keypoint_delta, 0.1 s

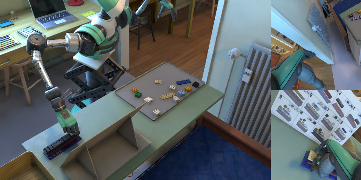R -302 1064 944, 1 100 1, 65 -1 -76, 11, tips 17 29 106, 18 65 108, 6 45 63, -11 43 56, -22 42 51. L 244 903 1932, 0 100 0, -92 0 38, 96, tips 15 12 123, 21 -106 124, 4 -106 125, -13 -107 122, -28 -104 102. Base. Camera 1115, 1 64 77, 100 -1 0

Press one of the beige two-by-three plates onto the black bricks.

R500502500507501492493501508t500504498i500495498m500499500r500500500l501499501 L500500500 B500500500
